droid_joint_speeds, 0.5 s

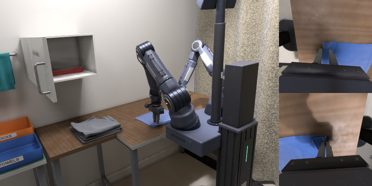R joints -6 50 3 119 -63 26 -23, 387 -127 20, 4 0 -100, -100 -3 -4, 5. L joints -14 47 0 121 -56 24 -21, 380 106 43, 6 0 -100, 100 3 6, 22. Torso joints 538. Base. Camera -726 942 665, 81 -52 -28, -55 -83 -6

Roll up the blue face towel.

[0.00, 0.00, 0.00, 0.00, 0.00, 0.00, 0.00, 0.95, -0.05, 0.05, -0.08, 0.01, -0.08, -0.09, 0.09, 0.80, 0.000, 0.000, 0.000, 0.000]
